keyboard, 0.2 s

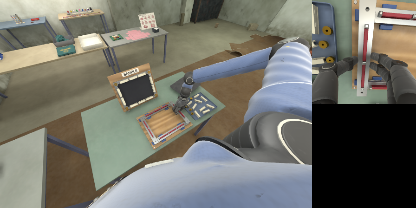R 209 810 536, -3 100 -1, -85 -3 -52, 30, tips 0 -27 176, 15 26 178, -15 26 178. Base. Camera 872, 0 80 60, 100 0 0

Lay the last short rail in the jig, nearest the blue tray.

> a1 f12 x15
